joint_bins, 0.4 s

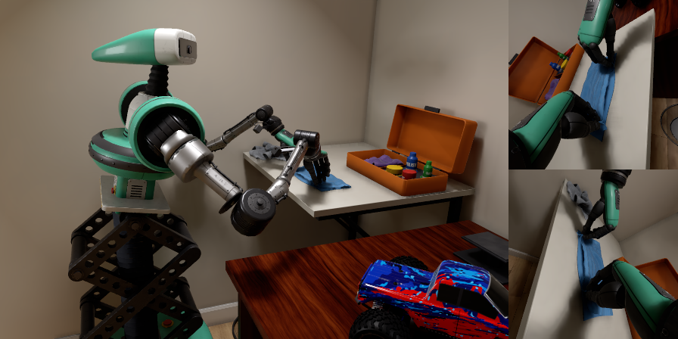R joints 51 39 -35 108 59 -67 -24, 570 -103 25, 31 0 -95, 45 88 14, 0, tips 16 44 125, 21 58 126, 3 50 127, -13 47 122, -27 49 110. L joints 50 22 -30 106 41 -86 -8, 563 69 27, 13 7 -99, -68 73 -4, 0, tips 15 -44 125, 21 -56 126, 4 -48 126, -13 -47 121, -28 -49 109. Torso joints 189. Base. Camera -102 -1298 498, 33 89 -31, 94 -35 1

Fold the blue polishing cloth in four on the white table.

128 128 128 128 128 128 128 33 127 108 131 128 139 129 128 144 130 128 141 128 127 142 129 128 128 128 129 128 127 128 31 127 146 130 129 115 129 127 110 131 128 116 129 127 115 129 128 128 128 128
